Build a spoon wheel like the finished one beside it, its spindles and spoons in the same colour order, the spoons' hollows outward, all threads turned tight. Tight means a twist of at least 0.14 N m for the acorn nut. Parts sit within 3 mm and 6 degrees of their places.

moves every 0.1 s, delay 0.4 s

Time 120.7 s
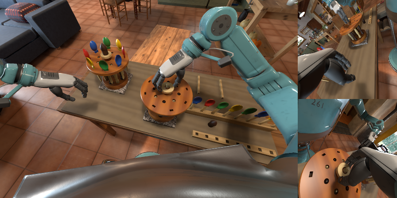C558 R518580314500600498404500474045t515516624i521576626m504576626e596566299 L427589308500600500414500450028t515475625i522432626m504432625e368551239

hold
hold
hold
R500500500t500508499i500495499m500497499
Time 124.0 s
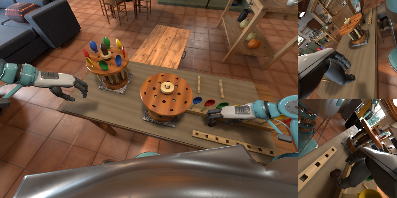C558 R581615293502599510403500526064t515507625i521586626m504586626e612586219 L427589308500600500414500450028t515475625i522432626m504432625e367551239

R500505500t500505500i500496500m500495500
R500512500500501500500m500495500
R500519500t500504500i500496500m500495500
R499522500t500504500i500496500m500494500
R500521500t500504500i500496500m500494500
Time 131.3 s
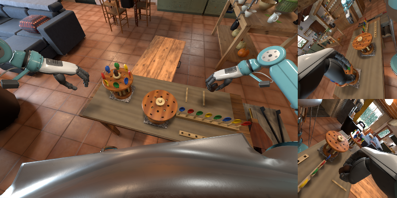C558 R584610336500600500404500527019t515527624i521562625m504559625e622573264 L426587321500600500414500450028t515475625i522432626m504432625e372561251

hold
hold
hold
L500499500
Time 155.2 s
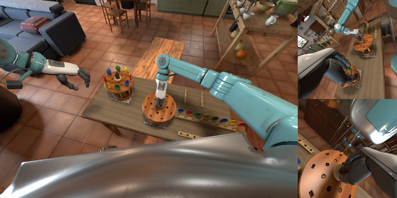C558 R516632329499600499482499402031t515524624i522570625m504570625e570573308 L426589322500600500414500450028t515475625i522432626m504432625e373561252

Rt500502500i500499500m500498500
Rt500504500i500497500m500495500
hold
Rt500503500i500496500m500495500
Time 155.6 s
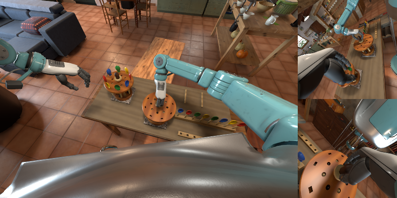C558 R516632329500600500487500401031t515524624i522570625m504570625e567572309 L426589322500600500414500450028t515475625i522432626m504432625e373561252

Rt500503500i500497500m501500500
Ri500497501
Rt500499500i500501500m500499499
Rt500504499i499497499m500496499
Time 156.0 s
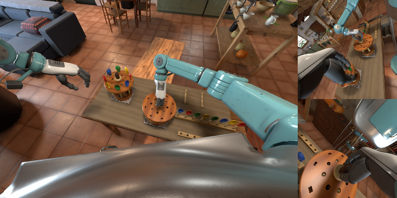C558 R516632329500600500487500401024t515527624i522567625m504566625e567572309 L426589322500600500414500450028t515475625i522432626m504432625e373561252

Rt501509498i499494498m500495499
Rt501513497i499492498m500494499
R500500500500503500500m500495498
R500500500500521500500t501512497i500492498m500493498
R500500499500541500500
R500500499500550500500e543510482
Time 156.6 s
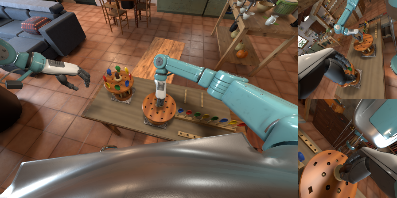C558 R516632329500600500487500401021t515529624i521565625m504565625e567572309 L426589322500600500414500450028t515475625i522432626m504432625e373561252

R500501500500552501500
R500501500500552501500
R500500500500552500500
R499501500500552500500
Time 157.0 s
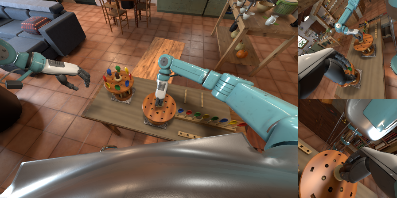C558 R516632328501600500459500409019t516530624i521564625m504564625e574575306 L426589322500600500414500450028t515475625i522432626m504432625e373561252

R499501500500553501500
R499500500500553501500
R499501500500552501500
R499501500500552500500
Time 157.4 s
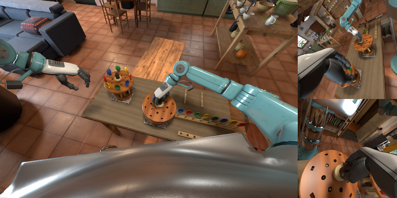C558 R516632328501600500407501462019t516530624i522564625m504564626e592579297 L426589322500600500414500450028t515475625i522432626m504432625e373561252

R498500501500553500500
R499500501500553500500
R499500502500553501500
R499501502500553500500
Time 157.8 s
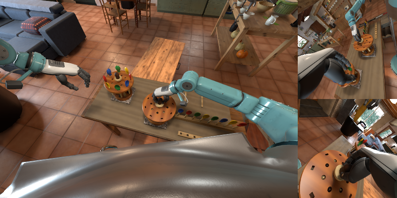C558 R516632328500600500407500536019t516530624i522564625m504564626e601582286 L426589322500600500414500450028t515475625i522432626m504432625e373561252

R499501502500553499500
R500500502500553499500
R500500502500549499500
R500500501500532499500
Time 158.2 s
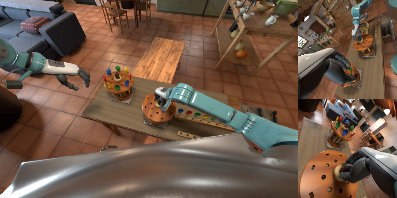C558 R515632328499600500458500591019t515529624i522563625m504564626e592595277 L426589322500600500414500450028t515475625i522432626m504432625e373561252

Rt501514496i499495499
hold
hold
R500500500500496499500t501511497i500496498m500496498
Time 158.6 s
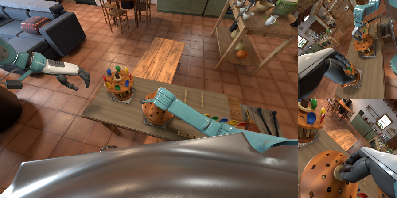C558 R515632329499600500530500595019t515529624i522563625m504563625e571605272 L426589322500600500414500450028t515475625i522432626m504432625e373561252

R500501500500491499500t500504499i500499499m500499499
R500501500499484500500t500499500i500501500m500501500e518495504
R500500500499477500500t500499500m500501500
R500501500500463499500t499498500i500502500m500502500
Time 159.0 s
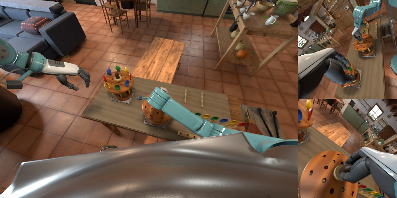C558 R515632329499600500541500591019t515529624i521563625m504563625e567605271 L426589322500600500414500450028t515475625i522432626m504432625e373561252

R501501499500451499500t499498500i500502500m500503500
R502501499499446500500t499496500i500505500m500506500e554472514
R501500499499445500500
R500500499499445500500t500498500
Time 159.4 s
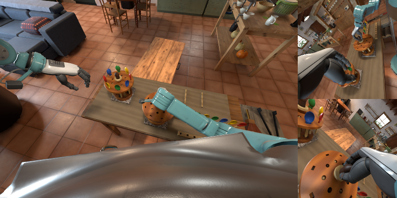C558 R515632329499600500520500598022t516527624i521564625m504564625e574604272 L426589322500600500414500450028t515475625i522432626m504432625e373561252

R500500499499445501500
R501500500499446501500i500501500
R502500501499447501500
R502499501499447501500
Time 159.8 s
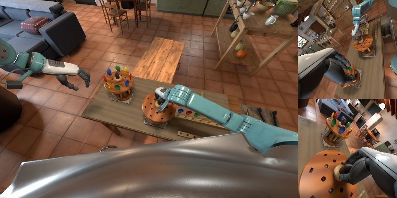C558 R515633328501600500449500586031t515523624i521569625m503570625e594594277 L426589322500600500414500450028t515475625i522432626m504432625e373561252

R501499501500446501500
R500499501500445501500
R500499501499445500500
R500499501500445500500
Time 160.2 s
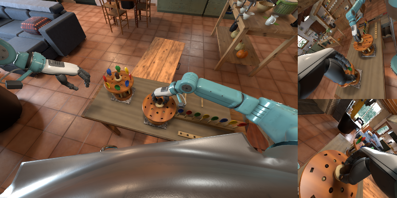C558 R516633328501600500403501526033t515523624i521570625m504571625e601580288 L426589322500600500414500450028t515475625i522432626m504432625e373561252

R500500501500445500500
R500500501500445499500
R500500501500448499500
R500500501500465499500
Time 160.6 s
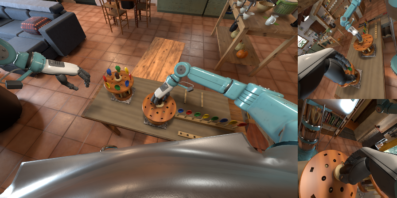C558 R516633328500600500414500449033t515523624i521570625m504571625e590576300 L426589322500600500414500450028t515475625i522432626m504432625e373561252

hold
hold
R501500500
Rt500503500i500499500m501497500
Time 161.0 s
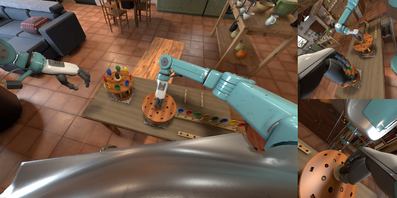C558 R516632329499600500475499403033t515523624i521570625m504571625e571573309 L426589322500600500414500450028t515475625i522432626m504432625e373561252

Rt500505500i500496500m501495500
Rt500505500m500495500
Rt500505500i500496500m500495500
Rt500504500i500496500m500495500
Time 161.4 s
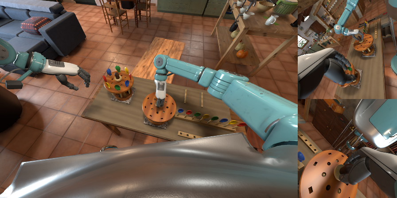C558 R516632329500600499487499401033t515523624i521570625m504571625e567572310 L426589322500600500414500450028t515475625i522432626m504432625e373561252

Rt500499500i500496500m500499500
Rt500505499i500498500m500498499
Rt501511497i499496498m500497498
R500500501500502500500t501516496i499493498m500495498
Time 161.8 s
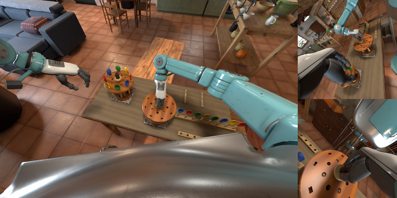C558 R516632329500600500487500401023t515528625i521566625m504565626e567572310 L426589322500600500414500450028t515475625i522432626m504432625e373561252

R500500500500520500500t501514496i499492498
R500500499501542500500t501509498i500494499
R500500499501554500500e547510481
R500501499500556501500i500494498
R499501499500556501500t501511497i499493498
R499501500500557500500t501513496
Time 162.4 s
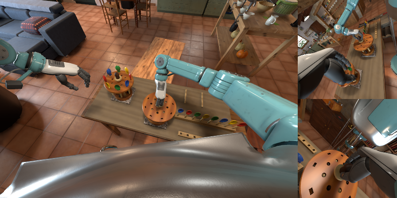C558 R517632329501600500476500403020t515530624i521565625m504565625e570573309 L426589322500600500414500450028t515475625i522432626m504432625e373561252

R499500500500556500500t501514496i499492498
R498500500500554501500e526511470
R498500500500554501500m501495498e511526464
R498500501500556501500
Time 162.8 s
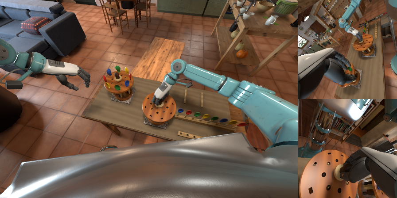C558 R516633328500600500414501450020t515529624i521565625m504564625e589577299 L426589322500600500414500450028t515475625i522432626m504432625e373561252

R498501501500557501500e487534467
R498500501500557500500
R499500502500558500500
R499501503500558500500
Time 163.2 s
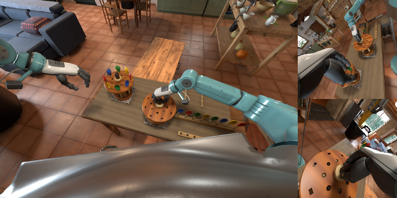C558 R516633328501600500404501527020t515529624i521564625m504564625e600583286 L426589322500600500414500450028t515475625i522432626m504432625e373561252

R499500503500558499500
R500500502500556499500
R500500501500539499500
R500500501500517499500
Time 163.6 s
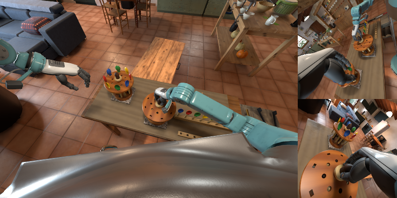C558 R515633328500600500454500589020t514529624i521564625m504564625e591597274 L426589322500600500414500450028t515475625i522432626m504432625e373561252

Rt502514496i500495498m500496499
Rt502512497i500497499
Rt502510497m500497499
R500500501500497499500t500504499i500498500m500499499
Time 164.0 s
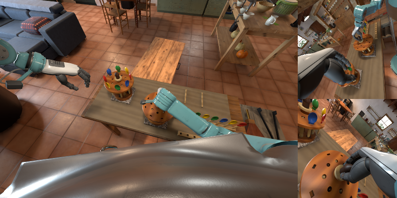C558 R515633329499600500525500597020t514529624i521563625m505564625e570606268 L426589322500600500414500450028t515475625i522432626m504432625e373561252

R500500500500493499500t499500500i499500500m500500499
R501500500499485499500t499499500i500501500m500501500
R501501500499478499500t499499500i500502500m500502500e525493506
R501501500499466500500t499498500i500502500m500503501
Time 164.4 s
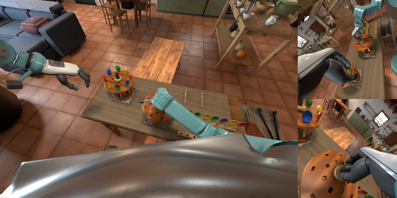C558 R515633329499600500529500596020t515529624i521563625m504564625e568607268 L426589322500600500414500450028t515475625i522432626m504432625e373561252

R500501499499454500500t499497499i500504500m500505500
R500501498499448500500t500497499i500504500
R500501498499446500500t500498500e546467521
R501501498499446500500t501500500i500502500
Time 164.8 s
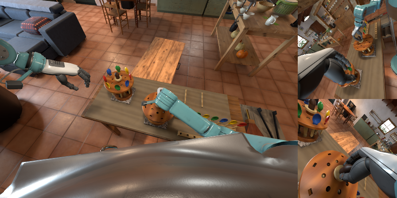C558 R515633329500600501510499600024t515526625i521565625m504565625e575605269 L426589322500600500414500450028t515475625i522432626m504432625e373561252

R502501499499446500500
R501500500499446501500
R501500501499447501500
R501500500499447501500
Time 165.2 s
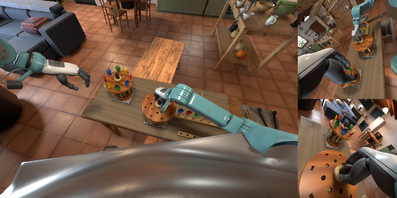C558 R515633328500600500443500582032t514523624i521569625m504570625e593595275 L426589322500600500414500450028t515475625i522432626m504432625e373562252

R501499500499446500500
R500499501500446500500
R500499501500447500500
R500500500499447500500
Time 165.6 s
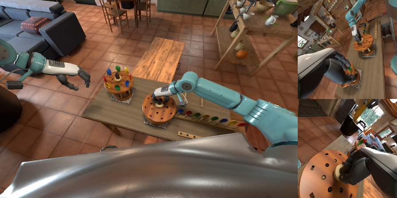C558 R516633328501600500402501519032t515523624i521570625m504570625e599582287 L426589322500600500414500450028t515475625i522432626m504432625e373562252

R500500501499447500500
R500500501500447500500
R500499501500448500500
R500499501500464499500
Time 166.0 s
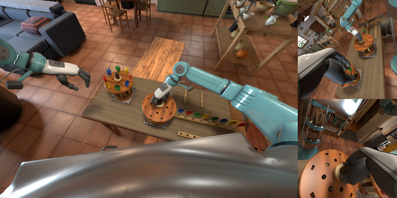C558 R516633328500600500416501445032t515523624i521570625m504570625e588578299 L426589322500600500414500450028t515475625i522432626m504432625e373562252

R500500500501485499500
hold
hold
hold
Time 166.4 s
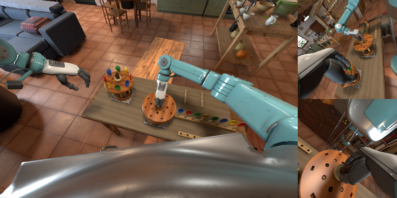C558 R516633329499600499478499402032t515523624i521570625m504570625e569574308 L426589322500600500414500450028t515475625i522432626m504432625e373562252

hold
Rt500504500i500497500m500496500
Rt500505500i500496500
Ri500496500m500495500
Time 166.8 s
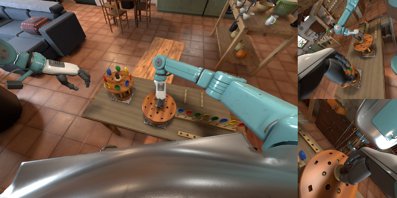C558 R516633329500600500491500400032t515523624i521570625m504570625e566573309 L426589322500600500414500450028t515475625i522432626m504432625e373562252

Rt500504500i500496500m500495500
Ri500496500m500495500
Rt500501500i500499500m500500499
R500500501t500507498i500496499m500499499
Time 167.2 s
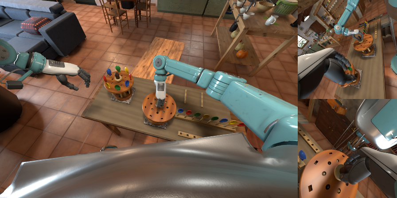C558 R516633329500600500491500400026t515526624i521568625m504567625e566573309 L426589322500600500414500450028t515475625i522432626m504432625e373562252

Rt501513496i500493497m500497498
R500500500500508500500t501513496i500492497m500496498
R500500499500527500500t501509498i499493498m500495499
R500500499500544500500t501508498i499494499m500496499
R500500499500551501500
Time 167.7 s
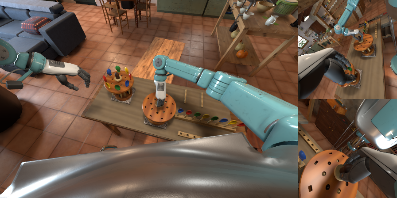C558 R516633329500600500491500400022t515528624i521565625m504565625e566573309 L426589322500600500414500450028t515475625i522432626m504432625e373562252

R500500499500553501500t501509498e545510477
R499500499499553500500t501511498i499492498m500496499
R499500500499553500500t501512497m500495499
R499500500500553501500t502513496i499491497
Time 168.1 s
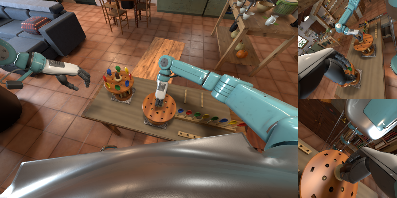C558 R516633328501600500457501410021t515529624i521565625m504564625e574576306 L426589322500600500414500450028t515475625i522432626m504432625e373562252

R499501500500552501500t501512497i500492498
R499501500500552501500t501513496i500491497
R498500501500553500500
R498500501500553500500m501495498
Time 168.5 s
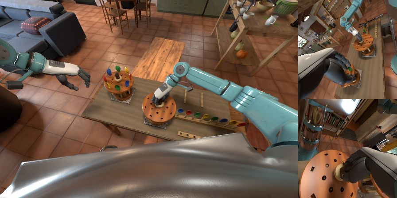C558 R516633328501600500406501465020t515529624i521565625m504564625e592580296 L426589322500600500414500450028t515475625i522432626m504432625e373562252

R499500501500553501500t502513496i499492498
R499500502500553500500
R499500502500554500500
R499500502501554500500
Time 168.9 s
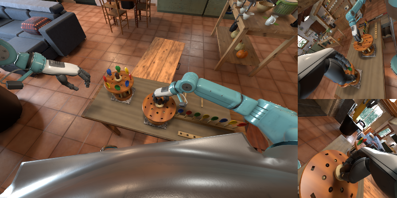C558 R516633328501600500408501539020t515529624i522564625m504564625e600584284 L426589322500600500414500450028t515475625i522432626m504432625e373562252

R500500502500553499500
R500500502500553499500
R500500502500546499500
R500500501500526499500
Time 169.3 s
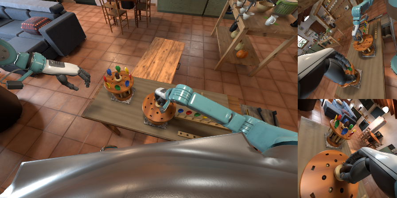C558 R515634328499600499461500592020t514528624i521563625m504564625e591597275 L426589322500600500414500450028t515475625i522432626m504432625e373562252

Rt502513497i499495498m500496498
Rt502509498i499498499m500497499
Rt502510498i500497499
R500500500500498499500t501506498i500498499m500498499
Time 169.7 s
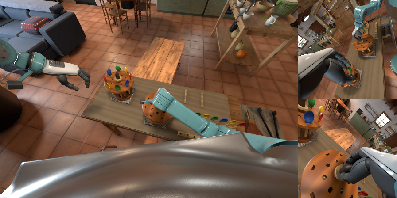C558 R515634329499600501533500595019t515529624i521562625m505564625e569606270 L426589322500600500414500450028t515475625i522432626m504432625e373562252

R500500500500495499500t499501500i500499500m500499500
R501500500500490500500t499499500i499500500m500501500
R501500500500483500500t499499500i500501500m500502500
R501501499499473500500t499499500i500502500m500503500e531493505
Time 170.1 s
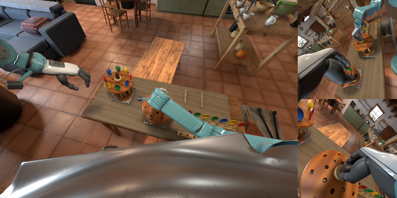C558 R515634329499600500539500592020t516529624i521563625m504564625e566606269 L426589322500600500414500450028t515475625i522432626m504432625e373562252

R500501499499461500500t499498500i500503500m500503500
R500500499500452500500t499497500i500503500m500503500
R500500499500448500500
R500500498499448500500t500499500i500502500m500502500
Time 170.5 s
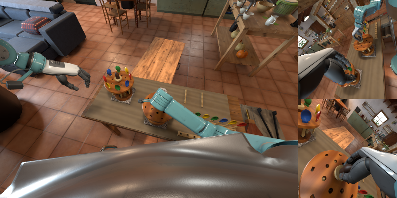C558 R515633329500600501526499597023t516526624i521564625m504565625e571606270 L426589322500600500414500450028t515475625i522432626m504432625e373562252

R501500499499448501500i500502500
R501500499499448501500m500501500
R501500500499448501500
R501499500499449501500i500501500
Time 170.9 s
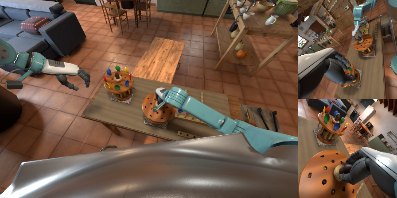C558 R515634328501600501463500593029t515524624i521567625m504569625e589598274 L426589322500600500414500450028t515475625i522432626m504432625e373561252

R501499501499449501500
R501499501500448501500
R500499501500448501500
R500500500499448500500
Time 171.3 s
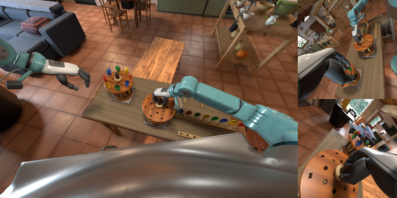C558 R516634328501600500410501543031t515524624i521569625m504570625e600585284 L426589322500600500414500450028t515475625i522432626m504432625e373561252

R500500501500449500500
R500500501500449500500
R500500501500448500500
R500499501500456500500
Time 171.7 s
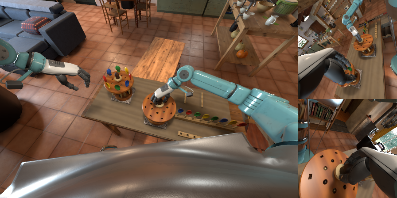C558 R516633328500600500405500470031t515524624i521570625m504570625e594578295 L426589322500600500414500450028t515475625i522432626m504432625e373561252

R500500501500476499500
hold
hold
R500500500501500500500
